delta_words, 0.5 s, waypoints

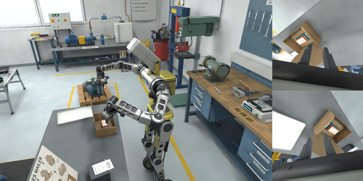R -339 780 1505, -4 91 -41, 92 -13 -37, 30. L -213 780 1079, -25 91 33, -57 14 -81, 30. Base. Camera 1007, -1 46 89, 100 3 0

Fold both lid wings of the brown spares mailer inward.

R left 63 up 1 near 28 tipnear 13 ccw 29 tipleft 8 L left 78 near 5 tipaway 7 cw 31 tipleft 14 B500500500
